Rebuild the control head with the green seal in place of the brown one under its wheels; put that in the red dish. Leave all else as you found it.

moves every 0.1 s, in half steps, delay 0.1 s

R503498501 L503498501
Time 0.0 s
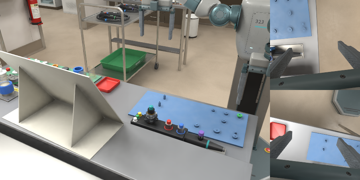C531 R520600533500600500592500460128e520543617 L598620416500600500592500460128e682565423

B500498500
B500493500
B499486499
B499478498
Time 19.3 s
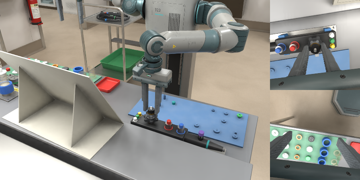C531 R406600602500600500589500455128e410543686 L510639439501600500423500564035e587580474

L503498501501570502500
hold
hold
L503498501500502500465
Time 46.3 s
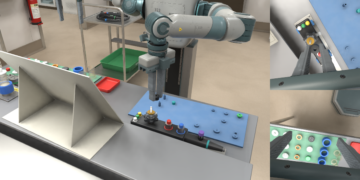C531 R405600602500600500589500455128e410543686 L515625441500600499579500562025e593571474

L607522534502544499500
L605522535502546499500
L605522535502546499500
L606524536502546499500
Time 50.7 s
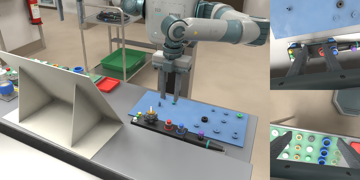C531 R406600602500600500589500455128e410543686 L524629443500600502588500453041e602574474

L429542478
L467566487
L494566496496498501500
L504552499
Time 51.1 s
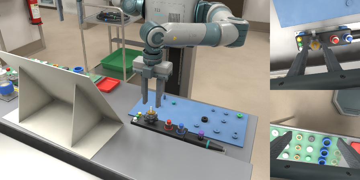C531 R405600602500600500589500455128e410543686 L510634439501600501588500453041e586576474

L503528501
hold
hold
hold
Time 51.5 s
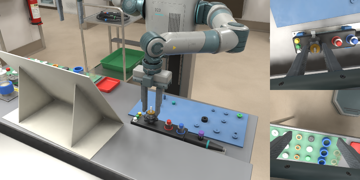C531 R406600602500600500589500455128e410543686 L510641439500600500589500453041e587580474

hold
hold
hold
hold
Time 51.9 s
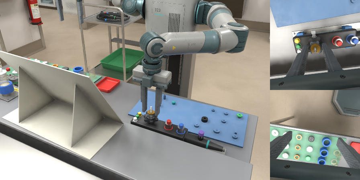C531 R406600602500600500589500455128e410543686 L510641439500600500588500453041e587580474

L504498500
hold
hold
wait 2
L503498501500500500460
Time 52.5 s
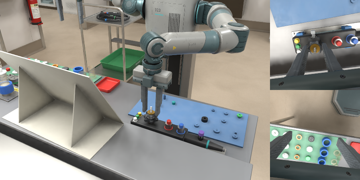C531 R406600602500600500589500455128e410543686 L510641439500600500588500453041e587580474

hold
hold
hold
L503488501
L503470501e497480503
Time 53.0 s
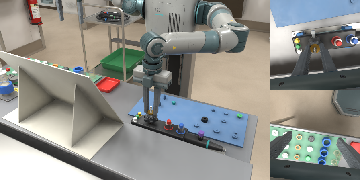C531 R406600602500600500589500455128e410543686 L510641439500600500588500453027e587580474

L503450501e495468504
L503438501
L503432507
L503434514
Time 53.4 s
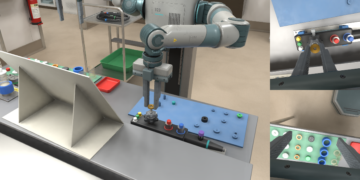C531 R406600602500600500589500455128e410543686 L510631439500600500588500453027e587574475

L502450538
L502478572
L501504603
L501518620e531510497
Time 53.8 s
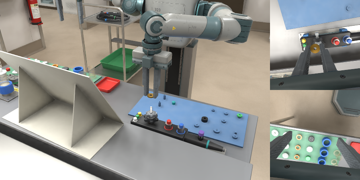C531 R406600602500600500589500455128e410543686 L510626449500600499588500453027e590572474

L500524629e523508498
L501526630
L500532629
L499542627
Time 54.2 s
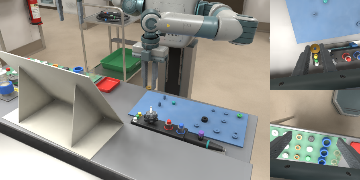C531 R406600602500600500589500455128e410543686 L509631471500600499588499453027e594573474

L501560613
L500582596
L500604568
L501618542e492564497
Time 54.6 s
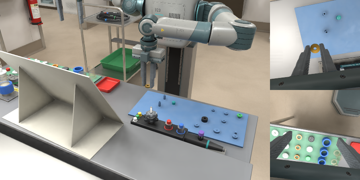C531 R406600602500600500589500455128e410543686 L509644488500600499589499453027e593581473

L502614521
L504596509501502502500
L504570505
L504548500
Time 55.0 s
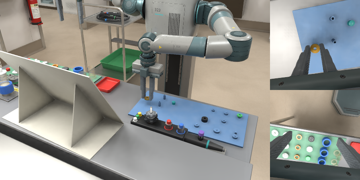C531 R406600602500600500589500455128e410543686 L509661490500600500588500453027e592590473

L502528499498500501513
L503514501
hold
L503500501500500500500
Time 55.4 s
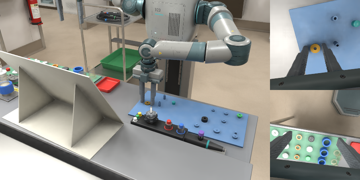C531 R406600602500600500589500455128e410543686 L509665490500600500588500453040e592593474

hold
hold
L503474501
L503448501
L502414499
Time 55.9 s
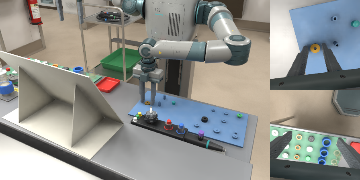C531 R406600602500600500589500455128e410543686 L509663490500600500588500453040e592593474

L501392497
L502378482
L503378464500500500514e505428502
L505396436
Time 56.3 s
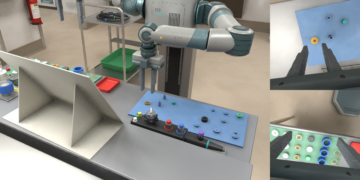C531 R406600602500600500589500455128e410543686 L509645488500600500588500453042e593583473

L506416410
L505442389
L505460378
L506472371
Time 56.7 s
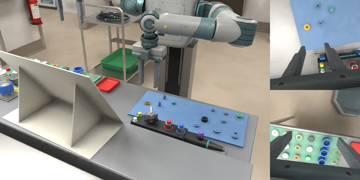C531 R406600602500600500589500455128e410543686 L509631470500600501588500453054e594574474

L506476369
L506480369e467486504
L508488375
L507520401
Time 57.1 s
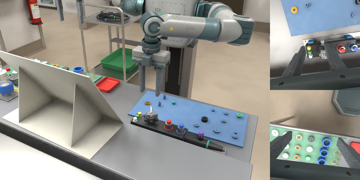C531 R406600602500600500589500455128e410543686 L510627448500600501588501453054e589572474

L505556434
L504574466
L503570486
L503556497
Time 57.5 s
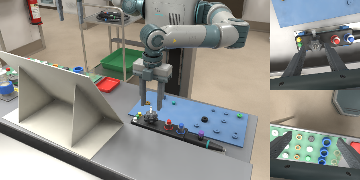C531 R406600602500600500589500455128e410543686 L510636439500600501588500453054e587576474

L503540501
L503524501
L503510501
hold
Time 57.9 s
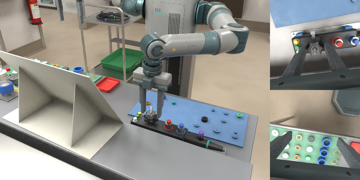C531 R406600602500600500589500455128e410543686 L510643439500600500588500453054e588581474

L503500501
hold
hold
L503498501500500500460
L503498501500500500460
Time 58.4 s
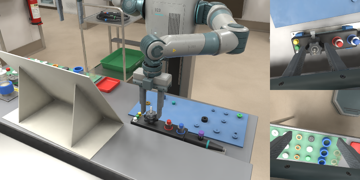C531 R406600602500600500589500455128e410543686 L510643439500600500588500453051e588581474

L503498501500500500460
hold
L503488501
L503468501
L503448501e493470503
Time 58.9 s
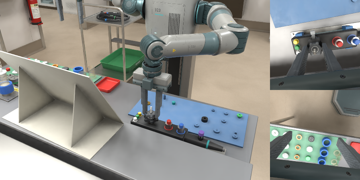C531 R406600602500600500589500455128e410543686 L510643439500600500588500453041e588581474

L503434501e489458504
L503428503
L506428504
L521440511
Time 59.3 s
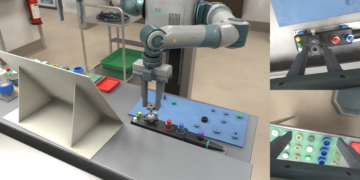C531 R406600602500600500589500455128e410543686 L510632439500600500588500453041e587573475

L549460526
L578486543
L602508555
L614520563
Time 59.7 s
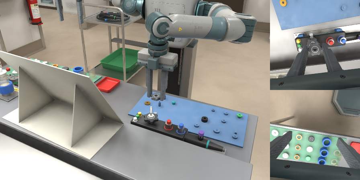C531 R405600602500600500589500455128e410543686 L516626442500600499588499453041e595572474

L618526568e627520507
L618532568e625518514
L616540567
L607556562
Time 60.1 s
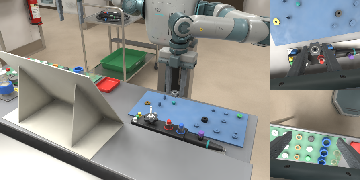C531 R406600602500600500589500455128e410543686 L538630454500600499588500453041e623576476

L593578552
L571602539
L543620524
L522620513
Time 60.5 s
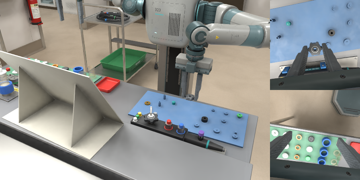C531 R406600602500600500589500455128e410543686 L552642462500600499588500453041e635582479

L509604507e508548503
L504576505e505532502
L503552503e503518501
L503530501501500502514e498516501
